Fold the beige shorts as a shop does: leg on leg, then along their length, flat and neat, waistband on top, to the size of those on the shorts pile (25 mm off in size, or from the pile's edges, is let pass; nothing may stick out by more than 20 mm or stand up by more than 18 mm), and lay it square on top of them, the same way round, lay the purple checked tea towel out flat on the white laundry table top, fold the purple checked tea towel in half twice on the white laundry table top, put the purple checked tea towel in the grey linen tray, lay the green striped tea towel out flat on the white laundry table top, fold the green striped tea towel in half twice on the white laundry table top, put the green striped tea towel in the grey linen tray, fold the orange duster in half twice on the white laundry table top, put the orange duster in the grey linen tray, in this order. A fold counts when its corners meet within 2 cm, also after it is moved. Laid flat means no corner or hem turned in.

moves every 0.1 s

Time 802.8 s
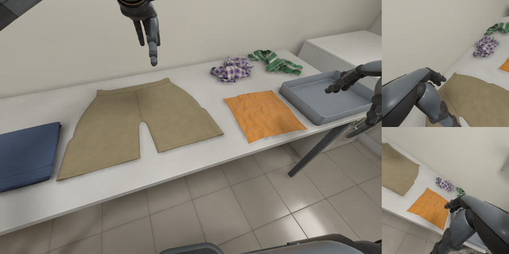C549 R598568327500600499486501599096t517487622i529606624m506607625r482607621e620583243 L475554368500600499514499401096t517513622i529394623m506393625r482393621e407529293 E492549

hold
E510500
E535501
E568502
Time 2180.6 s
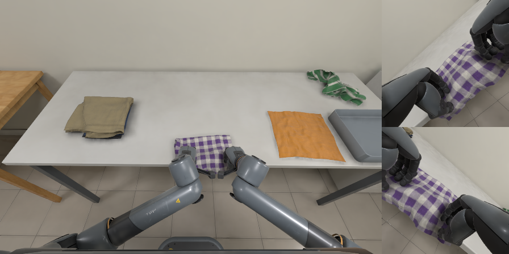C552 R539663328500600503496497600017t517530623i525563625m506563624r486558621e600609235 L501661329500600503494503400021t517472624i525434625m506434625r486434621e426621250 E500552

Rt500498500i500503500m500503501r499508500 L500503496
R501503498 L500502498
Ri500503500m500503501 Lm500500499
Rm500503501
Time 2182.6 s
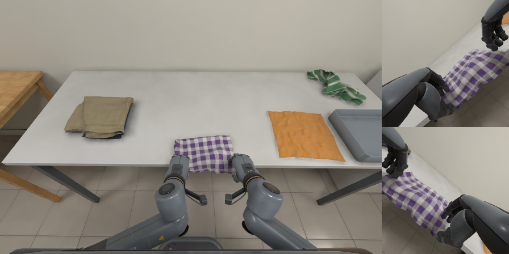C552 R542654318499597526495474596030t517524623i526570624m506570624r485570621e602603215 L494653319502596527493527404028t517476624i526431625m506430625r485430621e414618235 E500552

R502501484513500501500t500496500i500503500m500503500r500503500e489493464 L494500485513501500500t500504500i500496500m500496500r500496500
R502501486513500501500r500502500e484494465 L494501487513501500500t500501500i500499500m500499500r500499500
R502502488514500501500t500497500i500503500m500503500r500503500e481495467 L494502488513500499500t500505500i500496500m500496500r500496500
R502504490513500501500 L495503490513500498500t500501500i500499500m500500499r500499500
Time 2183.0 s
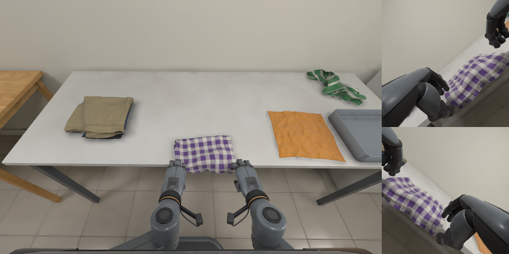C552 R543654312498588547495452588037t517520623i526574624m506574624r485574621e596600199 L491653313504588548493548413036t517479624i526427625m506427625r485427621e408615229 E500552

R502507490512500501500t500497500i500504500m500503500r500503500 L495506491513500499500t500505500i500496500m500496500r500496500
R502509490512500501500i500502500 L496507491513500499500t500501500i500499500m500499500r500499500
R502510492513500501500t500496500i500504500m500504500r500503500 L496508491512500499500t500505500i500495500m500495500r500495500
R501509493513499501500i500502500m500502500 L496509492513501499500t500501500i500499500m500499500r500499500
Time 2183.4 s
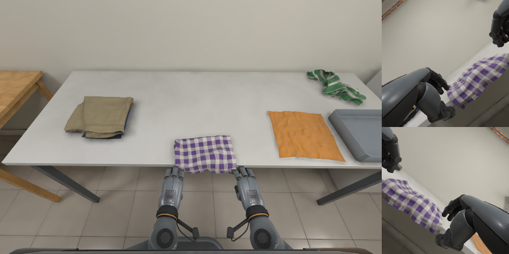C552 R544657309498579561496439579043t517517623i526576624m506577624r485576621e596598197 L490656309505578562494562422041t517482624i526425625m506425625r485424621e405613227 E500552

R501509494513499501500t500496500i500504500m500503500r500504500 L497509494513501499500t500505500i500495500m500495500r500495500
R501509494513500501500t500498500i500502500r500502500 L497509495513500499500t500501500i500499500m500499500r500499500
R500509496513500501500t500497500i500503500m500503500r500504500 L498509497513500499500t500505500i500496500m500495500r500496500
R500509498513500501500r500502500 L499509497512500499500t500501500i500499500m500499500r500499500
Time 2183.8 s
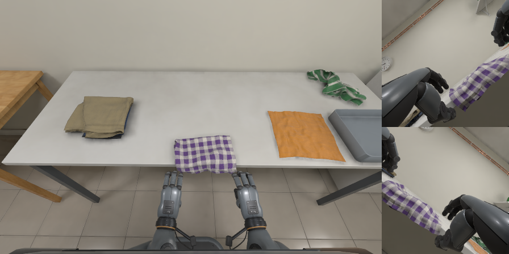C552 R544661307496563578496422562050t516514623i527580624m506580624r484581621e600599203 L488660308506562578495578438049t517486624i526421625m506420625r484420621e406613230 E500552

R501509500513500501500t500496500i500503500m500504500r500503500 L500509498512500499500t500505500i500496500m500496500r500496500
R501509500512500501500t500498500i500502500m500502500r500501500 L500509500513500499500t500501500i500499500m500499500r500499500
R500510500512500501500t500496500i500503500m500503500r500503500 L500510500513500499500t500504500i500496500m500496500r500496500
R500510501512500501500t500498500r500502500 L500510500512500499500t500502500i500498500m500498500r500498500
